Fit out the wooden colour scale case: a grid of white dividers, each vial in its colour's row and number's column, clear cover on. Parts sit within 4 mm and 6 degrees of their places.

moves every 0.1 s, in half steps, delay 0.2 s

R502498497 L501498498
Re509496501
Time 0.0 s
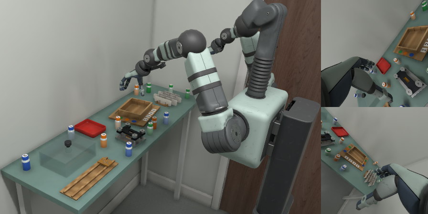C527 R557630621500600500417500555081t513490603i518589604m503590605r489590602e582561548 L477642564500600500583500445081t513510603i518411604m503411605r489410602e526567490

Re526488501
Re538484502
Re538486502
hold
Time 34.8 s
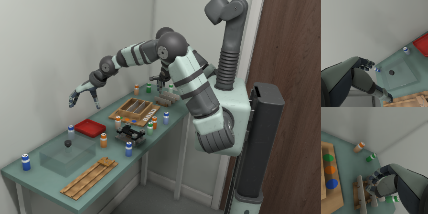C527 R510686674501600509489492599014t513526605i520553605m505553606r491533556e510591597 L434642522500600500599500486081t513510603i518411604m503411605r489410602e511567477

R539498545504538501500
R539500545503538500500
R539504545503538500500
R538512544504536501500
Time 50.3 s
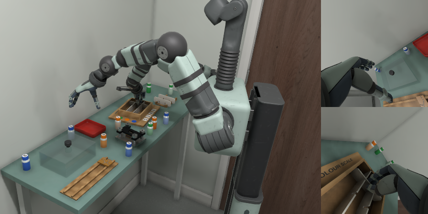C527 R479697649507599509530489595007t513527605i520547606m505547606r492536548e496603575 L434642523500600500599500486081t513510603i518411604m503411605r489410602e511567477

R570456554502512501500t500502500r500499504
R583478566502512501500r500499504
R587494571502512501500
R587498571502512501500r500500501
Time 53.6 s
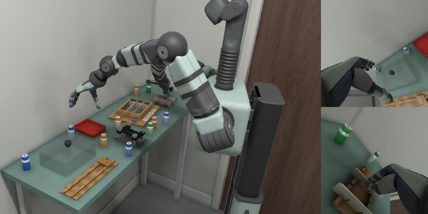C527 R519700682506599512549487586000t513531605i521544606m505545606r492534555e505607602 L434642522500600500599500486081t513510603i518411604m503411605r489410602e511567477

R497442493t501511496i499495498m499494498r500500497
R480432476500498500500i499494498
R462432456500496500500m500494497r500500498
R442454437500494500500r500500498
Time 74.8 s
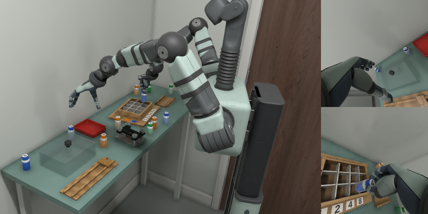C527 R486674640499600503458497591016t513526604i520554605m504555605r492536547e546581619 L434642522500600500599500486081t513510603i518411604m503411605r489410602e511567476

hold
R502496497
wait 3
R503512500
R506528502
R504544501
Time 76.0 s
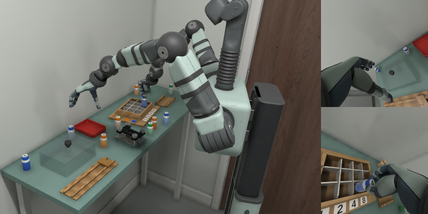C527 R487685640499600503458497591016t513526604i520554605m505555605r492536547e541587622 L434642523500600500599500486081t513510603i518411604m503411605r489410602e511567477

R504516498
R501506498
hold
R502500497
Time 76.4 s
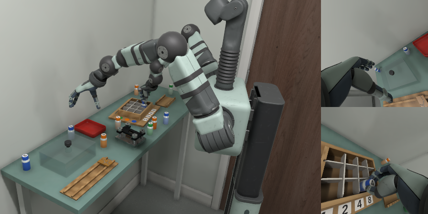C527 R487690640499600503458497591016t513526604i520554605m504555605r492536547e539590623 L434642523500600500599500486081t513510603i518411604m503411605r489410602e511567477

hold
Rt500513496i498493498m500493498
R502502497t500504499i499498499m500498499
Rt500499500i500501500m500501500
hold
R501502498t500499500m500501500
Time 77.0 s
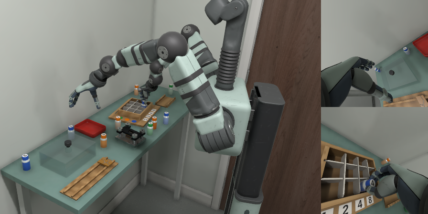C527 R487691640499600503458497591018t513525604i520555605m504556605r492536547e539590623 L434642522500600500599500486081t513510603i518411604m503411605r489410602e511567477

Ri500501500
R502496497t500497500i500503500m500503500
R503478495t500492500i500507500m500507500r500499502
R505460489500504500500t500489500i500510500m500509500r500499504
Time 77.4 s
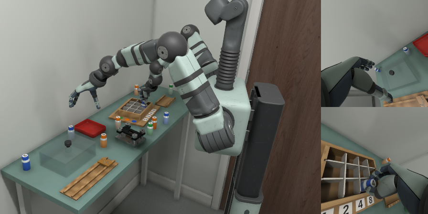C527 R487691640499600503458497591021t513523604i520556605m504557605r492536547e538590623 L434642523500600500599500486081t513510603i518411604m503411605r489410602e511567477

R514460466500516500500t500488500i500511500m501511500r500499504
R525470440500530500500i500507500m501506500r500499505
R530482426501536498500r500499505
R530492423501536498500m500501500
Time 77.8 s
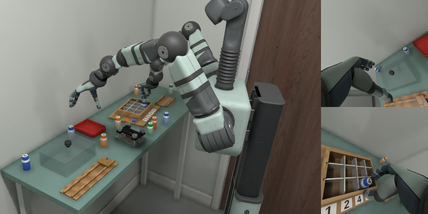C527 R490684633499600503469497595045t513511604i520568605m505569605r492534551e536584618 L435642523500600500599500486081t513510603i518411604m503411605r489410602e511567476

R530496423500538500500
R533498425502538501500r500500501
R533500425502538501500
R531504424500538500500e452492425
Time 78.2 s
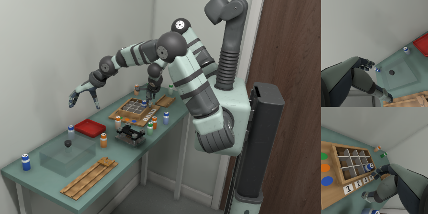C527 R495683619500600503492497600048t513509604i520569605m505570605r492534555e526581608 L434642522500600500599500486081t513510603i518411604m503411605r489410602e511567477

R527514433500534500500e455500432
R522522444500530500500
R514526466500520500500
R508522486500512500500
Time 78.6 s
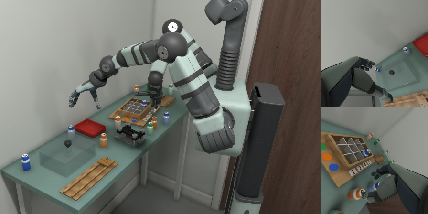C527 R501686605501600504518496598048t513509604i520569605m505570605r492534555e516580593 L434642522500600500599500486081t513510603i518411604m503411605r489410602e511567477

R503512495
hold
hold
hold
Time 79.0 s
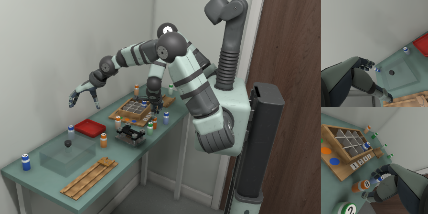C527 R503690601501600504526496597048t513509604i520569605m505570605r492534555e511583589 L434642523500600500599500486081t513510603i518411604m503411605r489410602e511567477

R501510498t500504500i500496500m500497500
R498520499499498502500t500508500i500493500m500493500
R498522499t500511500i500490500m500490500
R501518498t500511500i500489500m500489500
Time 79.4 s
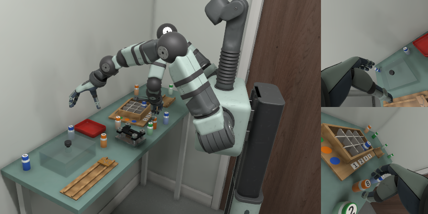C527 R503691601501600503526496597045t513511604i520567605m505568605r492534555e510584589 L434642522500600500599500486081t513510603i518411604m503411605r489410602e511567477

R501508498t500510500i500490500m500489500
Rt500501500i500499500m500499500
Rt501508498i499496499m500496499r500500499
Rt501515496i499493498m500494497r500500497
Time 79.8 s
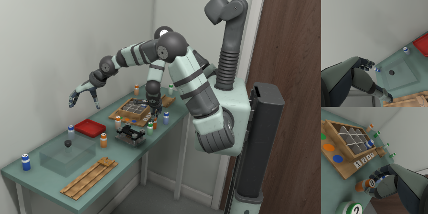C527 R502694601501600503525497597021t513522604i520555605m505556605r492534555e508587589 L434642522500600500599500486081t513510603i518411604m503411605r489410602e511567477

Rt502519494i499490497m500490496
R501496498
R501478498i498490497m499491497r500500498
R503456500r500500498
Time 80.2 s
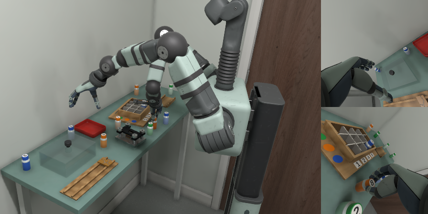C527 R502694601501600503525497597017t513525604i520555605m505555604r492534553e508587589 L434642522500600500599500486081t513510603i518411604m503411605r489410602e511567477

R500428503500496500500r500500498
R496408512500492500500
R485416539500488500500r500500498e573450529
R473438569500486500500
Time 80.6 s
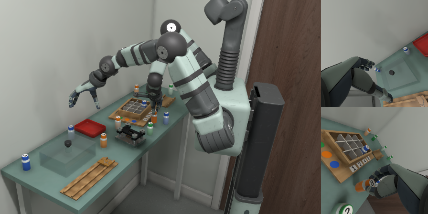C527 R501680603500600503522497597017t513525604i520554605m504554605r492534550e518576590 L434642522500600500599500486081t513510603i518411604m503411605r489410602e511567477

R464468590498486499500
R458488598500486500500t501517494r500501499
R459498601501486498500
R459498601501484498500
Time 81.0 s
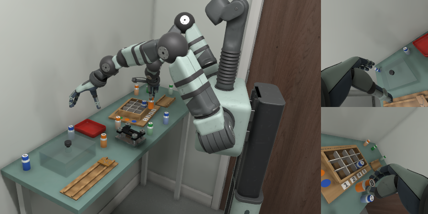C527 R495672618501600502513498599017t513525604i520554605m504554605r492534549e528573598 L435642522500600500599500486081t513510603i518411604m503411605r489410602e511567477

R461498597502484501500r500501499
R465500592502486501500
R469502579502488501500
R475504563500490500500
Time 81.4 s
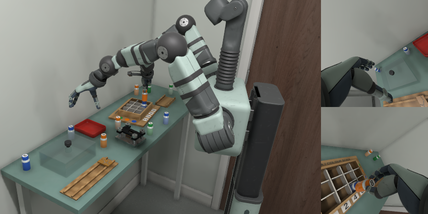C527 R486672640501600502503498600017t513525604i520554605m504554605r492535548e531577607 L434642522500600500599500486081t513510603i518411604m503411605r489410602e511567477

R483506542
R491506523502496501500
R497504508
hold
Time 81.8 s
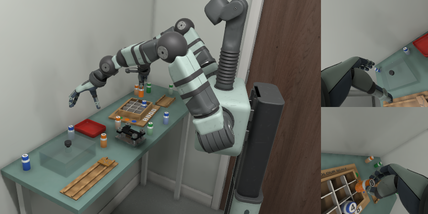C527 R481673652501600502497498600017t513525604i520554605m504554605r492535547e530581611 L434642523500600500599500486081t513510603i518411604m503411605r489410602e511567476

hold
hold
R501512496499496502500
R502530494498492503500
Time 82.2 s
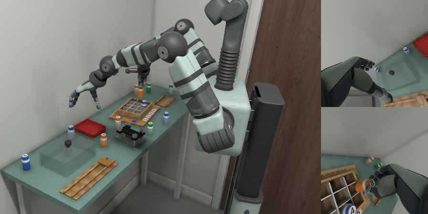C527 R481674653500600503496497600017t513525604i520554605m504554605r492535547e530582612 L434642522500600500599500486081t513510603i518411604m503411605r489410602e511567476

R505546496499492502500
R504552498
R501550498
R501542498
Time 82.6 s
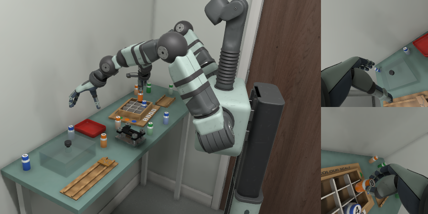C527 R481681653499600502491498600017t513525604i520554605m504554605r492535547e529585614 L434642522500600500599500486081t513510603i518411604m503411605r489410602e511567477

R502530497e486526510
R502518497
hold
hold
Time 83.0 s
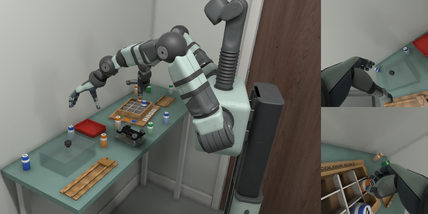C527 R480690653499600502491498600017t513525604i520554605m504554605r492535547e526590616 L434642522500600500599500486081t513510603i518411604m503411605r489410602e511567477

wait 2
R502502497t500509498i499495499m500496499
Rt501500500i500500501m500499500
Rt500499500i500501500m500501500
hold
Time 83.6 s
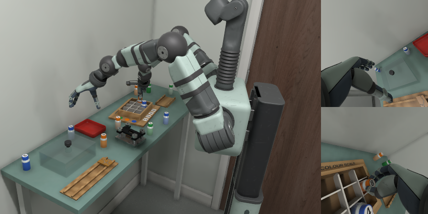C527 R481690653499600502491498600017t512525604i520555605m504555605r492535547e525591616 L434642522500600500599500486081t513510603i518411604m503411605r489410602e511567477

R501502498t500499500i500501499m500501500
R501496498m500501500
R502480497t500495500i500505500m500505500
R505462493500498500500t500490500i500509500m500509500r500499504
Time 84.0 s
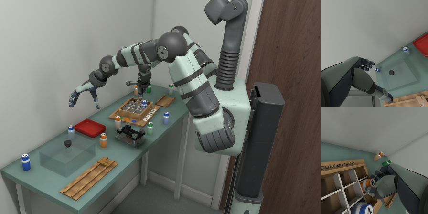C527 R481691653499600502491498600021t513523604i520557605m504556605r492535547e525591616 L434642523500600500599500486081t513510603i518411604m503411605r489410602e511567477

R516462484500484500500t500488500i500511500m501511500r500498505
R524472476500470500500t500490500i500509500m501509500r500498505
R531484470500464500500r500500504
R533492467500462500500r500500503
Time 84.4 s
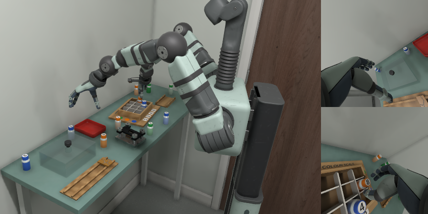C527 R483684650499600502480498598043t512512604i520567605m505567605r492533552e532586617 L434642522500600500599500486081t513510603i518411604m503411605r489410602e511567476

R533496467499462502500
R531496466499462502500
R532498464500460500500r500500501
R532498464502460501500e560494512
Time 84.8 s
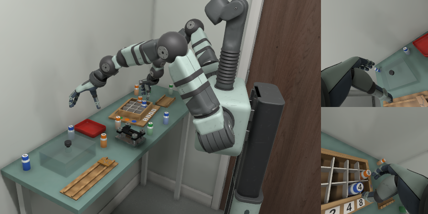C527 R489683644498600501457498590048t512509604i520570605m505569605r492533555e542583619 L434642522500600500599500486081t513510603i518411604m503411605r489410602e511567477

R533498467502462501500e548484497
R533498467500462500500e535476485
R533498467500462500500e515466471
R533498467500460500500e501464467
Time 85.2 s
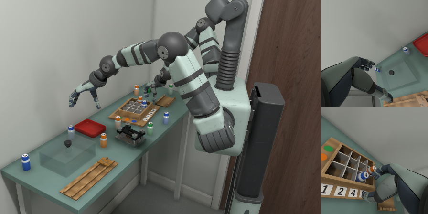C527 R496683638497600502433497574048t512509604i520570605m505569605r492533556e555580621 L435642523500600500599500486081t513510603i518411604m503411605r489410602e511567477

R533498467500460500500e496472471
R533496467499462502500e499480480
R533498467499462502500e501488488
R533498467499460502500e500494493
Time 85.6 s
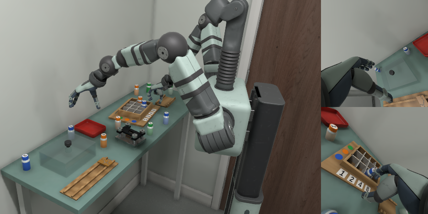C527 R504683630497600501413497549048t512509604i520570605m505569605r492533556e557573614 L434642522500600500599500486081t513510603i518411604m503411605r489410602e511567477

R531498466500460500500e496498495
R531500466500460500500e490498498
R531502466500462500500e480504501
R532506469500462503500e472508505
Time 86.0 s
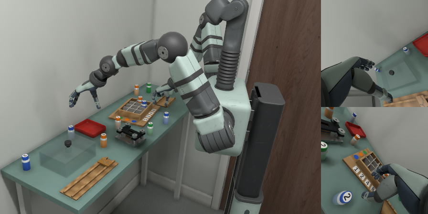C527 R510683624497600500403497525048t512509604i520570605m505569605r492533556e557571612 L434642523500600500599500486081t513510603i518411604m503411605r489410602e511567477

R531514470502460501500e466518510
R528520473500462500500e462524515
R518522481500472500500e469526520
R510520490500482500500e479526519
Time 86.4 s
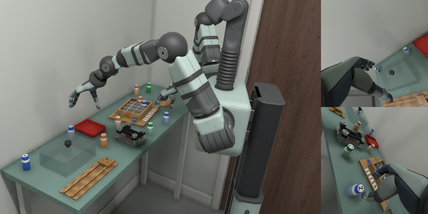C527 R516686618497600500400497496048t512509604i520570605m505569605r492533556e552573613 L434642522500600500599500486081t513510603i518411604m503411605r489410602e511567477

R506512495e486516512
hold
hold
hold
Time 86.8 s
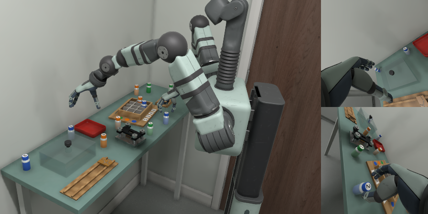C527 R518690616497600500401497485048t512509604i520570605m505569605r492533556e547577616 L434642523500600500599500486081t513510603i518411604m503411605r489410602e511567477

R502508504t500504500i500496500m500497500e494514508
R506518509500498503500t500508500i500493500m500493500e490524518
R505522506t500511500i500490500m500490500e485528519
R503518502500500500500t500511500i500489500m500489500e484522513
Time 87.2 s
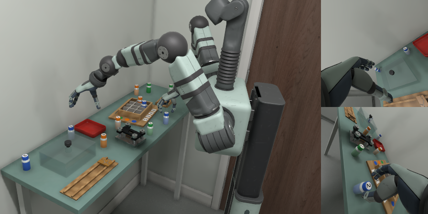C527 R518691617497600500401497485045t513511604i520568605m505568605r492533556e547578617 L434642522500600500599500486081t513510603i518411604m503411605r489410602e511567477

R501510498t500510500i500489500m500489500e490512508
Rt500501500i500499500m500499500e495506504
Rt501508498i500497499m500496498r500501498
Rt502514496i499494498m500494497r500500497
